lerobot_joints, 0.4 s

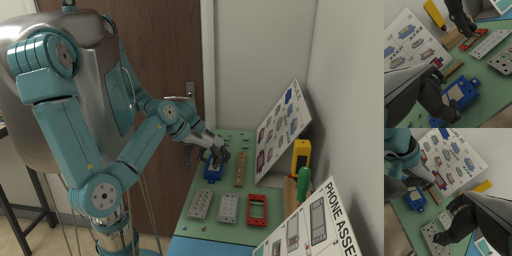R joints 13 20 -49 124 -6 -90 48, 357 -81 120, 0 0 -100, 100 8 0, 68, tips 15 5 124, 21 88 126, 4 88 125. L joints 13 13 -44 99 -1 -64 34, 410 43 39, 1 -5 -100, -96 27 -2, 30, tips 17 -14 107, 17 -76 108, 7 -43 65. Torso joints 459. Base. Camera 328 -820 624, 1 89 -45, 100 -4 -6
{"right_j1.pos": 12.9, "right_j2.pos": 20.4, "right_j3.pos": -49.2, "right_j4.pos": 124.0, "right_j5.pos": -5.6, "right_j6.pos": -89.7, "right_j7.pos": 47.7, "right_grip.pos": 71, "right_thumb_x.pos": 15.0, "right_thumb_y.pos": 5.4, "right_thumb_z.pos": 124.4, "right_index_x.pos": 21.1, "right_index_y.pos": 88.3, "right_index_z.pos": 125.6, "right_middle_x.pos": 4.2, "right_middle_y.pos": 88.1, "right_middle_z.pos": 125.2, "left_j1.pos": 12.9, "left_j2.pos": 12.9, "left_j3.pos": -44.1, "left_j4.pos": 99.4, "left_j5.pos": -0.9, "left_j6.pos": -63.8, "left_j7.pos": 33.6, "left_grip.pos": 32, "left_thumb_x.pos": 16.7, "left_thumb_y.pos": -14.3, "left_thumb_z.pos": 107.4, "left_index_x.pos": 16.8, "left_index_y.pos": -75.8, "left_index_z.pos": 108.3, "left_middle_x.pos": 6.5, "left_middle_y.pos": -43.3, "left_middle_z.pos": 65.0, "t1.pos": 458.5, "forward.pos": 0.0, "left.pos": 0.0, "turn_left.pos": 0.0}

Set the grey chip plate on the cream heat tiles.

{"right_j1.pos": 12.9, "right_j2.pos": 20.4, "right_j3.pos": -49.2, "right_j4.pos": 124.0, "right_j5.pos": -5.7, "right_j6.pos": -89.7, "right_j7.pos": 47.7, "right_grip.pos": 71, "right_thumb_x.pos": 15.4, "right_thumb_y.pos": 5.6, "right_thumb_z.pos": 124.4, "right_index_x.pos": 21.0, "right_index_y.pos": 88.1, "right_index_z.pos": 125.5, "right_middle_x.pos": 4.2, "right_middle_y.pos": 88.0, "right_middle_z.pos": 125.3, "left_j1.pos": 14.0, "left_j2.pos": 18.5, "left_j3.pos": -38.0, "left_j4.pos": 108.5, "left_j5.pos": 4.7, "left_j6.pos": -71.8, "left_j7.pos": 32.0, "left_grip.pos": 29, "left_thumb_x.pos": 16.2, "left_thumb_y.pos": -16.8, "left_thumb_z.pos": 106.9, "left_index_x.pos": 16.3, "left_index_y.pos": -76.8, "left_index_z.pos": 107.8, "left_middle_x.pos": 6.5, "left_middle_y.pos": -43.1, "left_middle_z.pos": 72.7, "t1.pos": 458.6, "forward.pos": 0.0, "left.pos": 0.0, "turn_left.pos": 0.0}
